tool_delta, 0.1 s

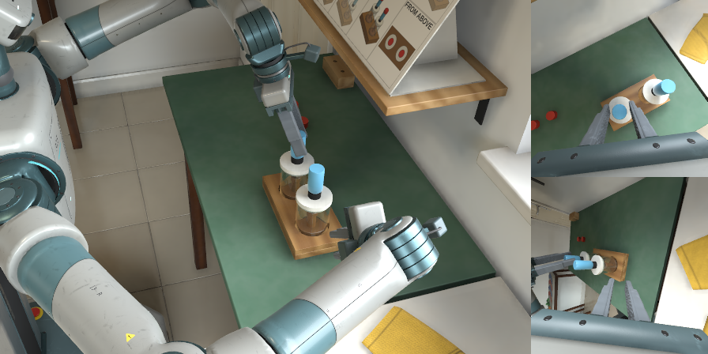R 140 777 713, -20 71 68, 20 71 -68, 26. L 81 757 976, 34 94 -2, -6 0 -100, 45. Base. Camera 1720, 1 66 75, 100 -1 0

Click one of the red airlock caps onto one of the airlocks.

R500500500 L500500496500500500500 B500500500
